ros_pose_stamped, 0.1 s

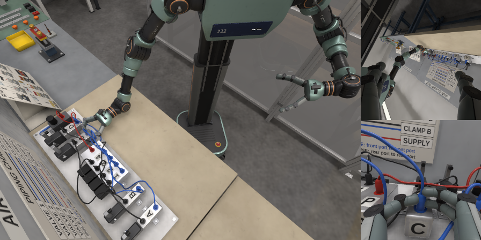R 269 -712 898, 65 -76 -1, -75 -64 17, 5, tips 0 -11 128, 12 10 130, -12 11 132. L 298 194 1129, -23 -91 -34, 93 -10 -36, 126, tips 0 75 145, 12 -74 147, -12 -74 147. Base. Camera 765 -314 1780, -50 8 -86, 12 99 2
right_pose: {position: {x: 0.2692, y: -0.7121, z: 0.8976}, orientation: {x: 0.670, y: -0.242, z: 0.609, w: 0.348}}
right_gripper: {position: 0.0046}
right_thumb: {thumb_x: 0.0000, thumb_y: -0.0111, thumb_z: 0.1282}
right_index: {index_x: 0.0115, index_y: 0.0099, index_z: 0.1304}
right_middle: {middle_x: -0.0115, middle_y: 0.0114, middle_z: 0.1320}
left_pose: {position: {x: 0.2983, y: 0.1936, z: 1.1288}, orientation: {x: 0.535, y: 0.620, z: -0.513, w: 0.257}}
left_gripper: {position: 0.1261}
left_thumb: {thumb_x: 0.0000, thumb_y: 0.0751, thumb_z: 0.1455}
left_index: {index_x: 0.0115, index_y: -0.0741, index_z: 0.1465}
left_middle: {middle_x: -0.0115, middle_y: -0.0741, middle_z: 0.1465}
base: {forward: 0.0000, left: 0.0000, turn_left: 0.000}

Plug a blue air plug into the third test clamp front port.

right_pose: {position: {x: 0.2701, y: -0.7151, z: 0.8936}, orientation: {x: 0.669, y: -0.244, z: 0.610, w: 0.348}}
right_gripper: {position: 0.0000}
right_thumb: {thumb_x: 0.0000, thumb_y: 0.0048, thumb_z: 0.1170}
right_index: {index_x: 0.0115, index_y: -0.0052, index_z: 0.1210}
right_middle: {middle_x: -0.0115, middle_y: -0.0074, middle_z: 0.1204}
left_pose: {position: {x: 0.3003, y: 0.1882, z: 1.1301}, orientation: {x: 0.536, y: 0.621, z: -0.512, w: 0.255}}
base: {forward: 0.0001, left: 0.0000, turn_left: 0.000}
